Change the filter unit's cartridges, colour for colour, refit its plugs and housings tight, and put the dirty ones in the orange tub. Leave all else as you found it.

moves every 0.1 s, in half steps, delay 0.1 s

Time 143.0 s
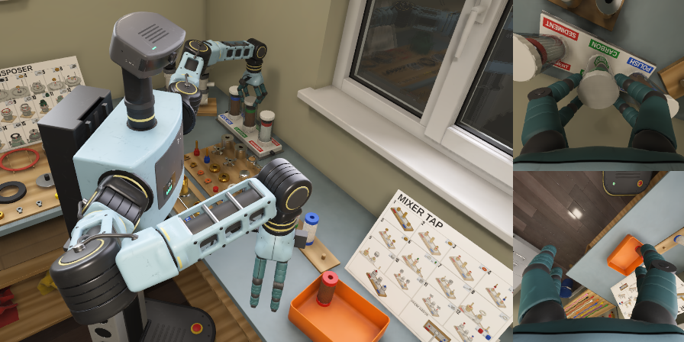C538 R522660378500600500517500599112t519434631i519566631m481566631r481434631e457620340 L514717640500600500411500546041t519528630i519471631m481471631r481529631e463649584

L500494498500352500500
L500494498500354500500
L500494498500354500500
L500494498500352500500
L500494498500352500500
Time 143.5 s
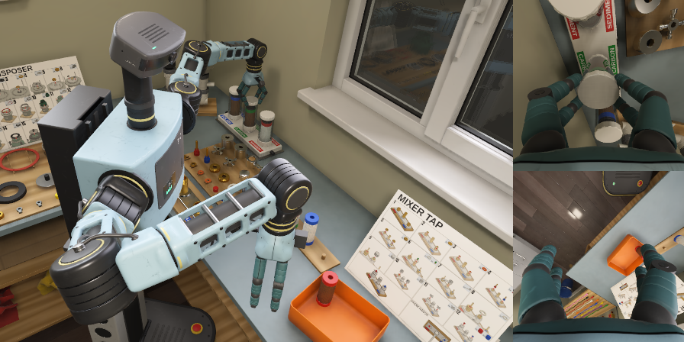C538 R522660378500600500517500599112t519434631i519566631m481566631r481434631e457620340 L514717640500600500413500450041t519528630i519471631m481471631r481529631e463650584

L500494498502352500500
L500494498502352500500
L500494498502352498500
L498494498500352498500
L498494498500354498500
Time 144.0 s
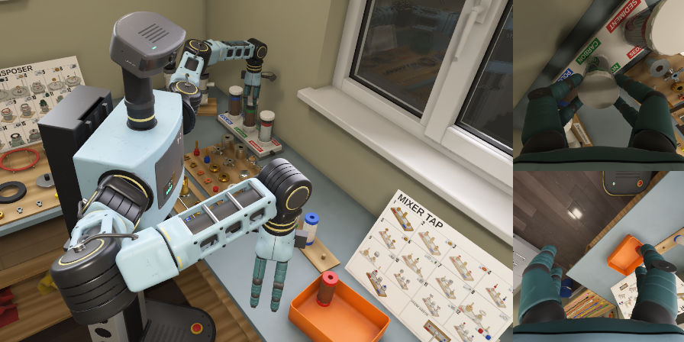C538 R522660378500600500517500599112t519434631i519566631m481566631r481434631e457620340 L514716640499600500495500400041t519528630i519471631m481471631r481529631e463649584

L498494498500354500500
L500494498500354500500
L500494498500354500500
L500494498502354500500
L498494498502356500500e498502500
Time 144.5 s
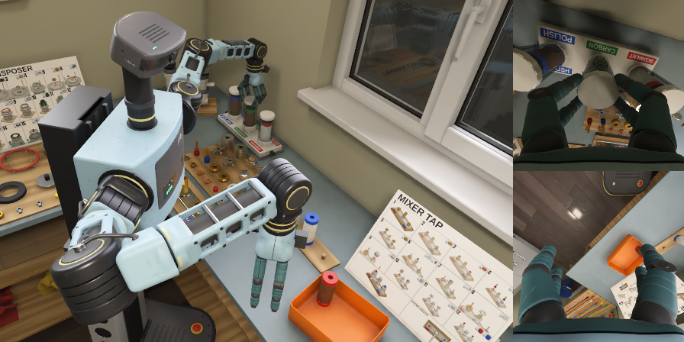C538 R522660378500600500517500599112t519434631i519566631m481566631r481434631e457620340 L514716640500600500581500441041t519528630i519471631m481471631r481529631e463648584

L498496498500370500500
L498496498500392498500
L498494498500428498500
L498490498
L498486498500484500500
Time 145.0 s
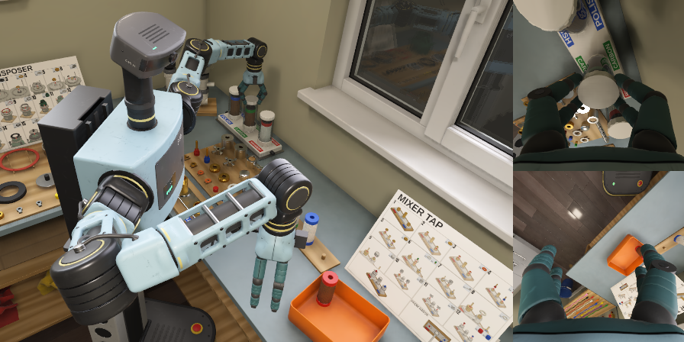C538 R522660378500600500517500599112t519434631i519566631m481566631r481434631e457620340 L514716640500600500599500515041t519528630i519471631m481471631r481529631e463648584

L498482498
hold
hold
hold
L496496499
